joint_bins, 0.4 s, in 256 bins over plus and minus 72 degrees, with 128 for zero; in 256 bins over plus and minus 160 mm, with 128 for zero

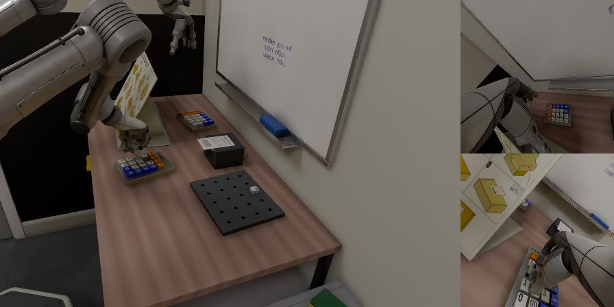R joints 118 23 -119 120 58 -63 140, 564 70 821, 3 1 -100, 99 -12 3, 5, tips 17 36 123, 19 66 124, 7 48 72, -10 45 64. L joints 116 41 -96 47 -91 81 -122, 799 163 1113, 0 0 -100, -87 -50 0, 104, tips 9 10 133, 25 -112 135, 6 -113 135, -11 -113 131. Torso joints 569. Base. Camera 214 -817 1379, 56 65 -51, 79 -61 8

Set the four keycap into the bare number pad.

124 127 127 127 124 128 130 0 128 128 128 128 128 128 128 128 128 128 128 128 128 128 128 128 128 128 128 255 128 128 128 128 128 128 128 128 128 128 128 128 128 128 128 128
